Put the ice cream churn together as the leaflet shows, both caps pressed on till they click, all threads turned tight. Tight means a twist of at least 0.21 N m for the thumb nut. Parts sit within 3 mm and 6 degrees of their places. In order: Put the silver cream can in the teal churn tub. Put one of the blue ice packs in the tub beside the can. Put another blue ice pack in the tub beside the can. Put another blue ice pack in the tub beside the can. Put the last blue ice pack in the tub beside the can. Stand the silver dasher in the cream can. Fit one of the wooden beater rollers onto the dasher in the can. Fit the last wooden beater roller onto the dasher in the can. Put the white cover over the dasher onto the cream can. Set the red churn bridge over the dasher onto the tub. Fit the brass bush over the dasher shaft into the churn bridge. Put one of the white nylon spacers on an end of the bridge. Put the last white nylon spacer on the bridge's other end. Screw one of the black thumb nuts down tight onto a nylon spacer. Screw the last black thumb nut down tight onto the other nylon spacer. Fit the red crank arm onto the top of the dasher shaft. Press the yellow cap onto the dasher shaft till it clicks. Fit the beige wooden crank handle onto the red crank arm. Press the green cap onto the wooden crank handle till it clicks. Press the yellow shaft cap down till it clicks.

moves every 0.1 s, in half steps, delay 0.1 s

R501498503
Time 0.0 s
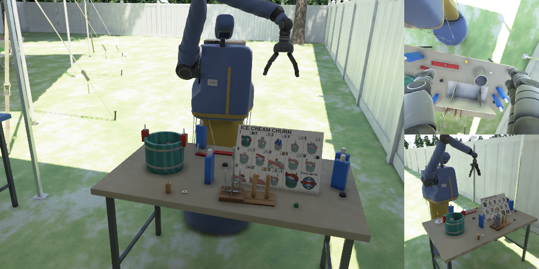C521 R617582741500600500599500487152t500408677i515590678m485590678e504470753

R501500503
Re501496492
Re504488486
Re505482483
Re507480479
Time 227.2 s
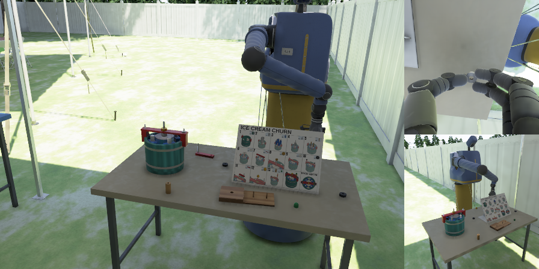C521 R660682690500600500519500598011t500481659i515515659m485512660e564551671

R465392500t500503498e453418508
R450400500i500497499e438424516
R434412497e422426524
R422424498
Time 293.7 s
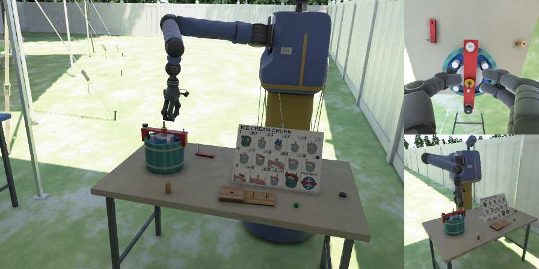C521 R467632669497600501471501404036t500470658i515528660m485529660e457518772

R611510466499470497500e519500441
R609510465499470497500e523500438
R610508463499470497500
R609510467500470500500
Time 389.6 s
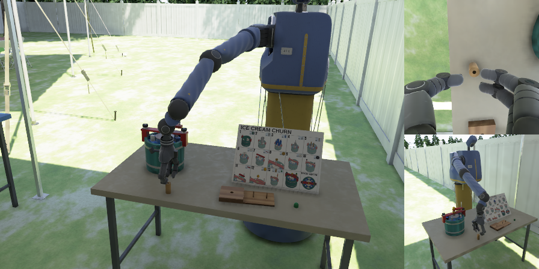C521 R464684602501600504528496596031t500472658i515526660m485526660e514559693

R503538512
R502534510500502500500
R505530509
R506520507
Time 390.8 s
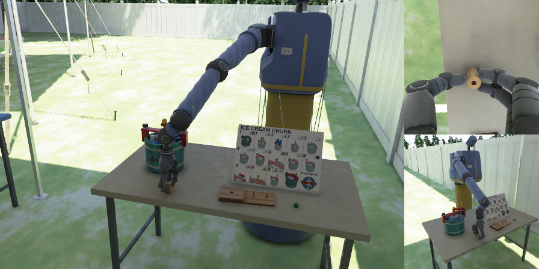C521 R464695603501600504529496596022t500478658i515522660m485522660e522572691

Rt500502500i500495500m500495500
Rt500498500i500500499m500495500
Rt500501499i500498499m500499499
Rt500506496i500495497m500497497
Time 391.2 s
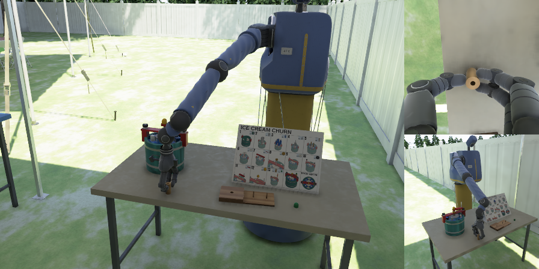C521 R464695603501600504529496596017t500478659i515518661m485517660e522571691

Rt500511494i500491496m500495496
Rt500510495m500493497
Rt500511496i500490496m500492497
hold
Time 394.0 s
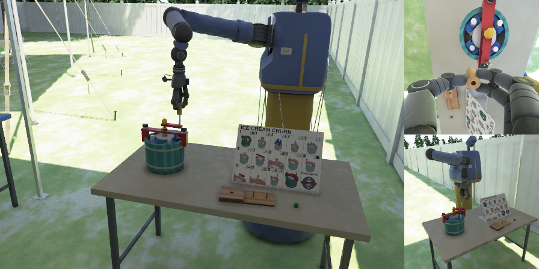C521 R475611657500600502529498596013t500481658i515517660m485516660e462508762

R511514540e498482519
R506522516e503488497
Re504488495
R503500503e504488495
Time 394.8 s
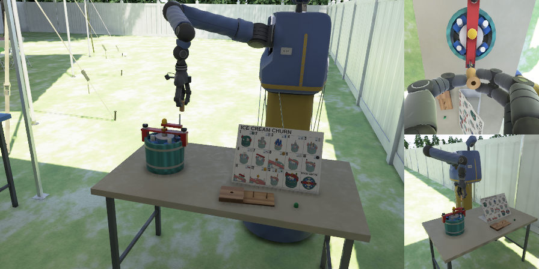C521 R477612667501600504528496596013t500481658i515517660m485516660e462500768

hold
hold
hold
R501500503
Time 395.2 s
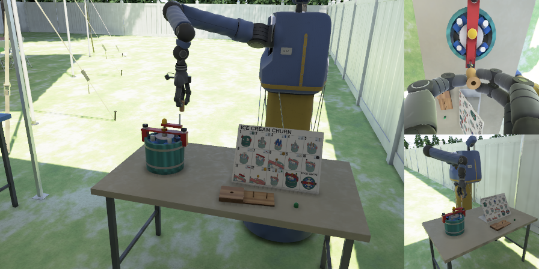C521 R477612667501600504528495596013t500481658i515517660m485516660e462500768

R497504501504500502500
R495506502
R496504500503500503500
R495504502503502503500
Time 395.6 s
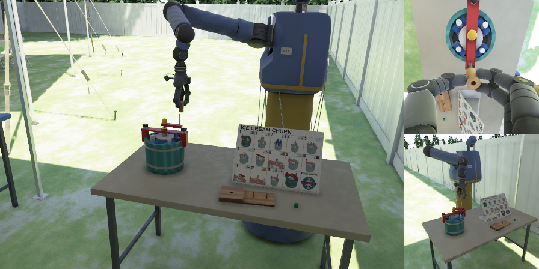C521 R476614667501600506528494596013t500481658i515517660m485516660e462500767

R495504502505500502500
R497506501504500502500
R500508500
R501508503
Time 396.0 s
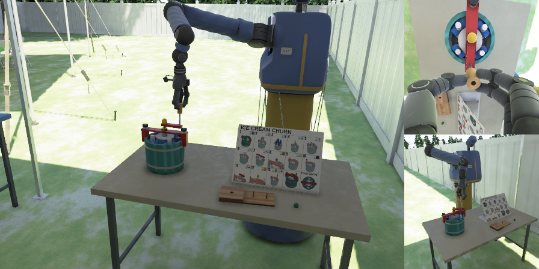C521 R475616667499600509528492596013t500481658i515517660m485516660e463501764

R503508503
R503508503
R504508502
hold
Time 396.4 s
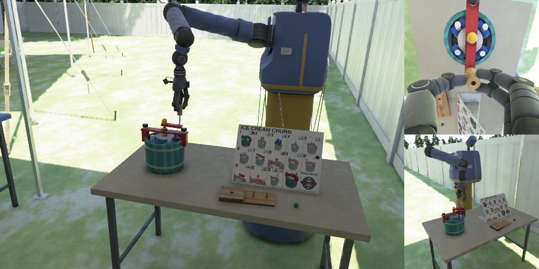C521 R474618668499600509528492596013t500481658i515517660m485516660e463502764

hold
hold
R501512503
R501528503
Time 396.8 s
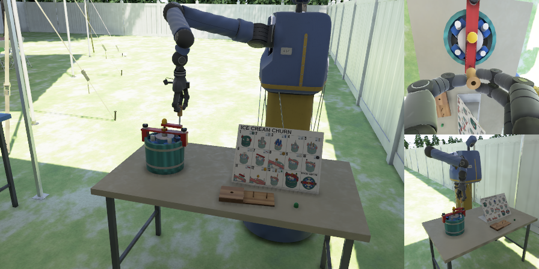C521 R474619667499600509528492596013t500481658i515517660m485516660e463502764

R501540503
R502540501e501514487
R502534501t500509496i500489494m500490495e502514486
R501526503
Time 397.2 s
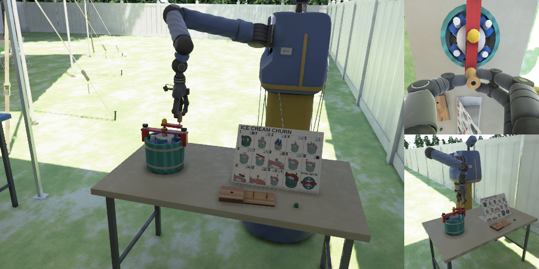C521 R474628667499600509528492595013t500481658i515517660m485516660e463505762

R501518503
R501510503
R504504502
hold
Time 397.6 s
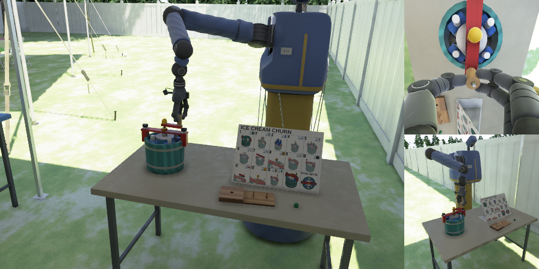C521 R474632668499600509528492596013t500481658i515517660m485516660e463507761

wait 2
Rt500507497i500492496m500493496
Rt500502499i500497499m500497499
Rt500499500i500501500m500501500
Rt500498500i500502500m500502500
Rt500497500i500504500m500504500
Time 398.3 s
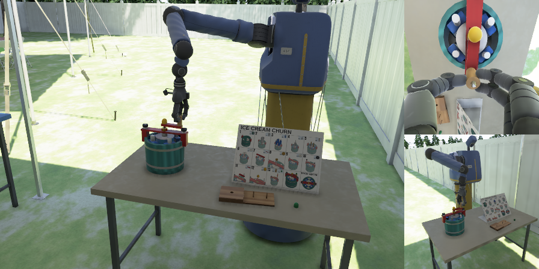C521 R474632667499600509528492596014t500480658i515517660m485516660e462507761

Rt500496500i500504500m500505500
Rt500495500i500505500m500506500
Rt500498500m500504500
hold
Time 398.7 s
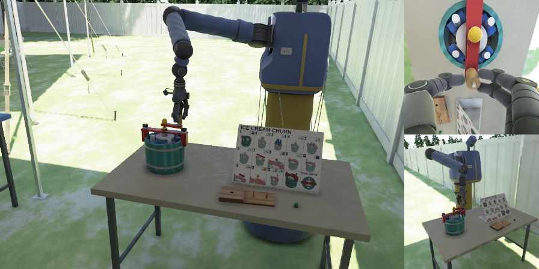C521 R474632667499600509528492596024t500476658i515522661m485522660e462507761

hold
hold
hold
R502470501
R507442499t500501500i500499499m500499500
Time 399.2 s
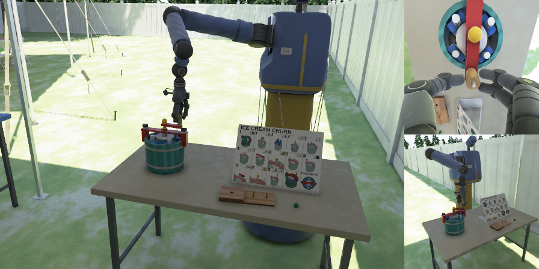C521 R474632668499600509528492596026t500475658i515524661m485524660e462507761

R531432483
R558440467i500499500e522472460
R580470448e531480435
R590502439e534496423
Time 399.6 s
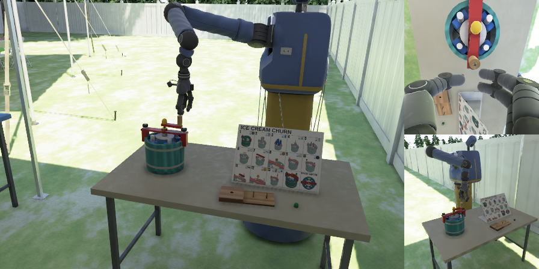C521 R481620663499600508528492596024t500476658i515523660m485523660e464502759

R595526439e535508419
R592532440498500499500e537514420
R590534444
R590536445
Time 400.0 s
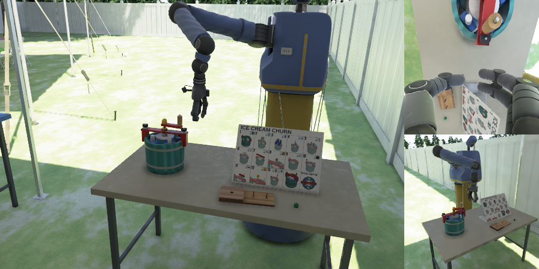C521 R500625649499600509529492596024t500476658i515523660m485523660e472502742

R590540444
R589542441496500498500e544530425
R590542444e547528427
R590540445e552528427
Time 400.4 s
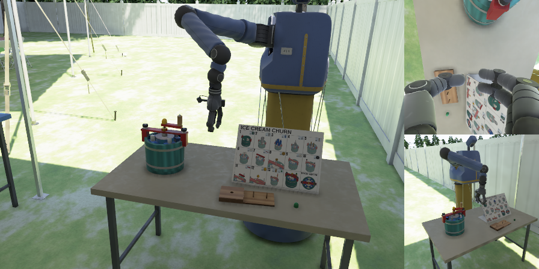C521 R519635637499600508528492596024t500476658i515523660m485523660e481506726

R588540445
R589542443
R589542443496500498500
R589540443
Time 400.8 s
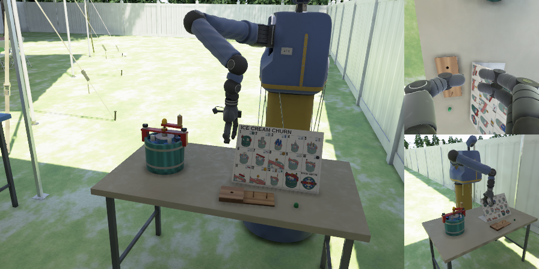C521 R537644624500600508528493596024t500476658i515523660m485523660e494512710

R587542446e568536436
R588542445
R589540443
R590542444
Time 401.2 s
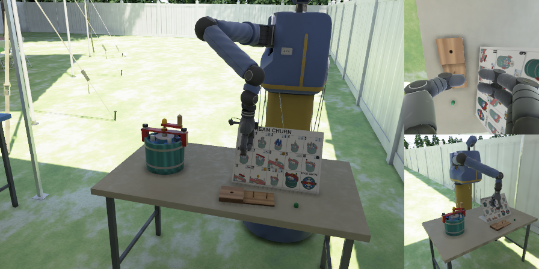C521 R556654612500600507528493596024t500476658i515523660m485523660e508520696

R588542445496500500500
R588542445
R589542443
R588542445e601546448
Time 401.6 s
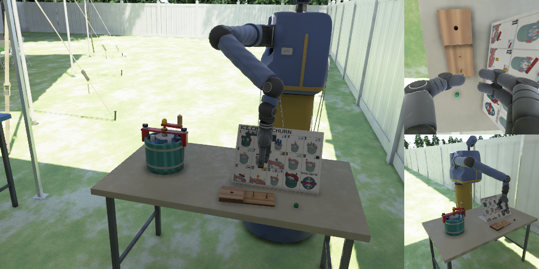C521 R574663600500600506528494596024t500476658i515523660m485523660e526529684

R588544445e604548456
R588546445496500498500e606554462
R584548447
R581548446
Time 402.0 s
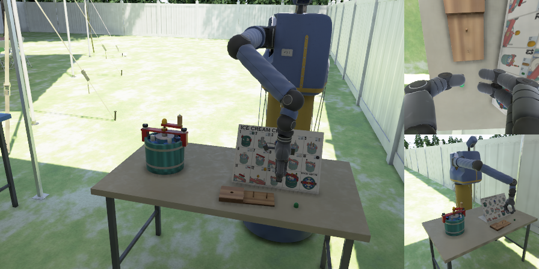C521 R592673588501600506528494596024t500476658i515523660m485523660e548539674

R580564452
R570564454
R545558472
R520548489
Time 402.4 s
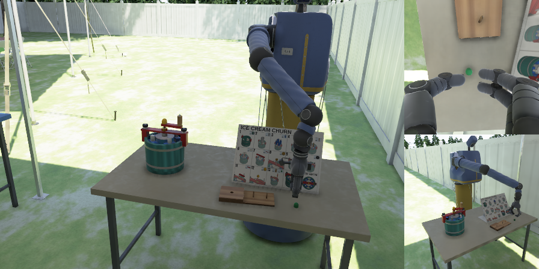C521 R608687577502600506528494596024t500476658i515523660m485523660e574553669

R503528499496500500500
R499512502
hold
hold
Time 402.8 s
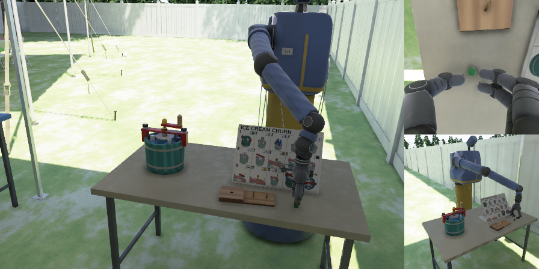C521 R609692576502600505528495596024t500476658i515523660m485523660e580559669

hold
hold
R500498504
R499498506
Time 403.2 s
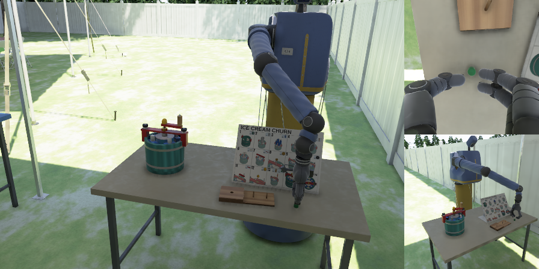C521 R609692576502600504528495596024t500476658i515523660m485523660e580559669

hold
hold
hold
R500520500
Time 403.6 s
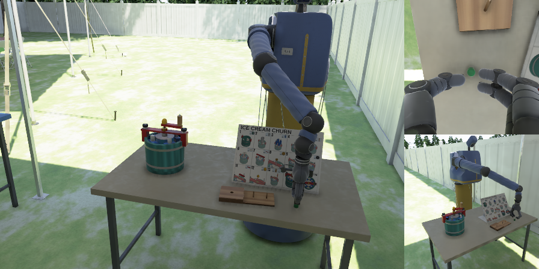C521 R609692576502600504528495596024t500476658i515523660m485523660e579559670

R499540497
R503548499
R502536501499500502500
R502518505
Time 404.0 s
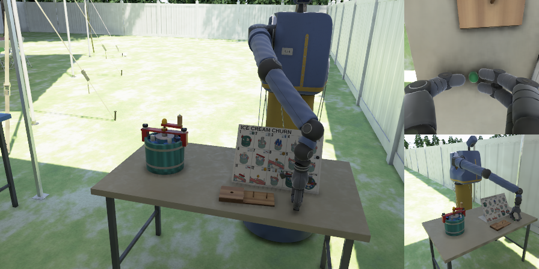C521 R608701575502600505528495596024t500476658i515523660m485523660e586566670

hold
hold
R500498504t500503501i500496500m500496500
Rt500504501i500495500m500495500
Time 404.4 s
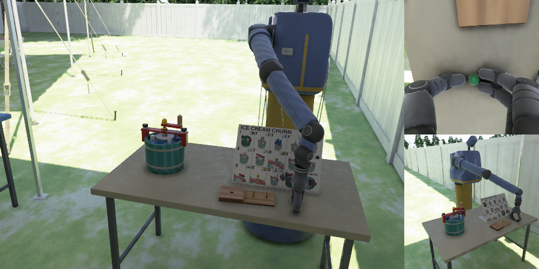C521 R608702575501600504528496596024t500476658i515522660m485523660e588569671

Ri500495500m500495500
Rt500503500i500495500m500495500
Rt500503500i500495500m500495500
Rt500503500i500495500m500495500
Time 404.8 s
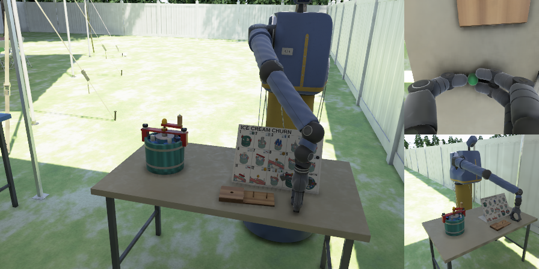C521 R608702575501600504528496596013t500481658i515516660m485516660e588569671

Rt500498500i500499499m500495500
Rt500500499i500499499m500500499
Rt500502499i500498499m500499499
Rt500504499i500497499m500499499
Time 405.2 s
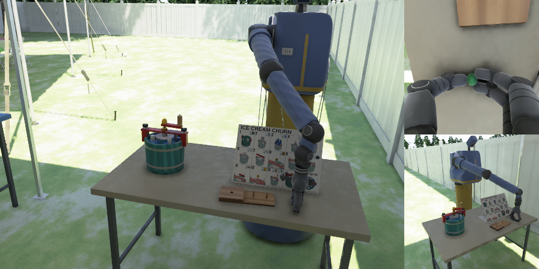C521 R608702575501600504528496596011t500480658i515515660m485514660e588569671

Rt500502499i500498499m500499499
Rt500502499
hold
Rt500503499i500497499m500497499
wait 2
Rt500503499i500497499
R501498507t500504499
hold
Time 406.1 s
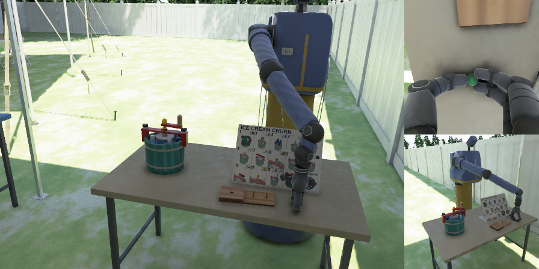C521 R608702575501600504528496596009t500482658i515514660m485514660e588569671

Ri500496499m500497499
hold
hold
R496474509t500504498i500496498m500496498
R486448516
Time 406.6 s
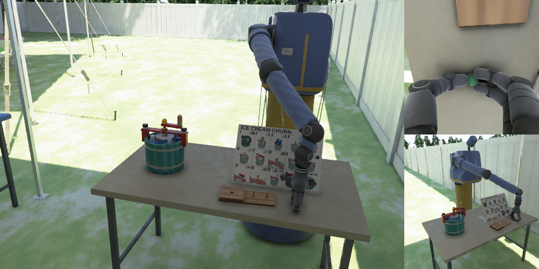C521 R608702575501600504528496596009t500482658i515513660m485514660e587569671

R464432528t500505498i500495498
R445430541
R430430550
R426434555e390440517
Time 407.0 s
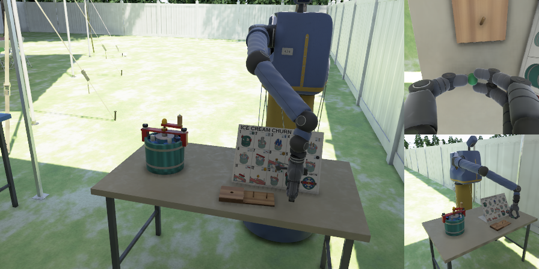C521 R602690580500600504529496596008t500482658i515513660m485513660e567555671

R422438558e394446523
R423440556e401448531
R420444557
R418442558
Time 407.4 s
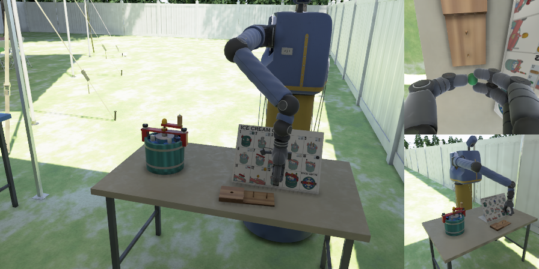C521 R586678592501600503528497596008t500482658i515513660m485513660e541542677

R420446559
R420444557
R420446559
R420446557
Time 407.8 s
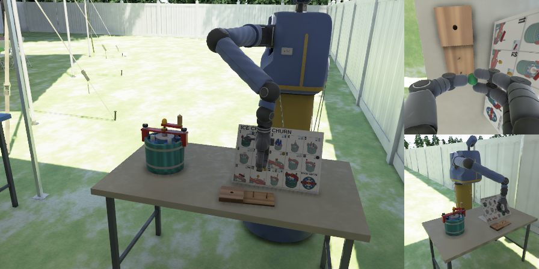C521 R568667604501600503529496596008t500482658i515513660m485513660e520531687

R420446559e432460551
R420446557
R420446557
R420446557
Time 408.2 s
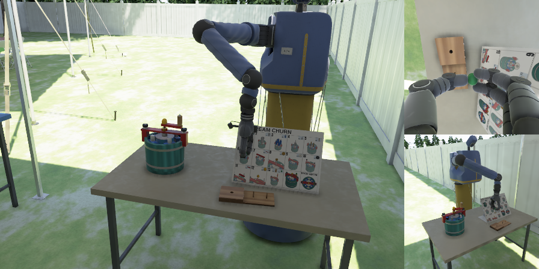C521 R551656616501600503528496596008t500482658i515513660m485513660e503522699

R421444555
R421446555e447468560
R420446557e447466566
R422446558e448472569
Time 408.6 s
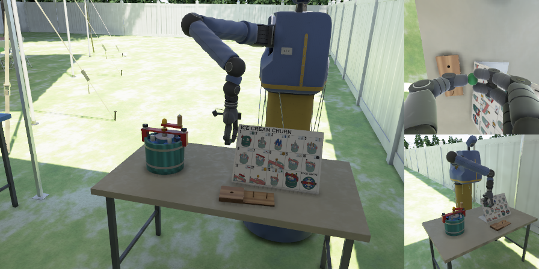C521 R533645627501600504529496596008t500482658i515513660m485513660e489514714

R420446559e452474569
R422446558
R422446558
R420446557
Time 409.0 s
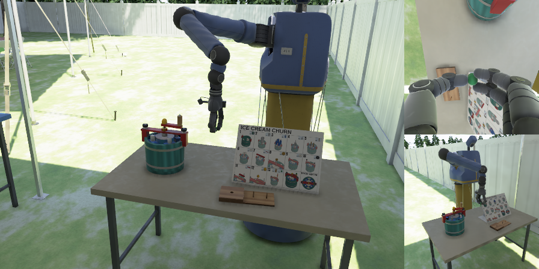C521 R517634639501600504528496596008t500482658i515513660m485513660e478508731

R422448558
R420448557e468482569
R420450559e469484570
R420452559e471490570
